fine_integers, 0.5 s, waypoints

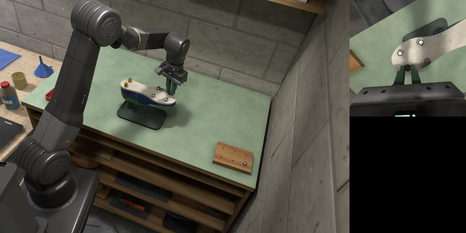R 522 -333 178, 0 0 -100, 54 84 0, 15. Base. Camera -413 -366 962, 71 0 -71, 12 -98 13
52175,-33293,17773,8831,30114,17,1498,0,0,0

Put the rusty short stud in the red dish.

52204,-33282,17772,-3631,31205,83,0,0,16,1
